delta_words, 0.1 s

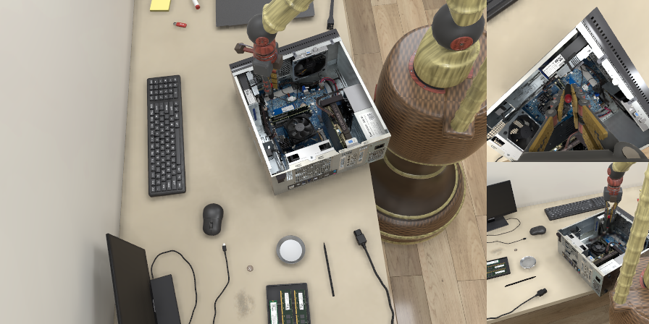R -75 1347 873, 0 100 0, 34 0 94, 14. Camera 1541, -11 90 41, 99 12 0

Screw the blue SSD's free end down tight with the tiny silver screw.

R left 1 down 1 away 1 cw 19 close 14
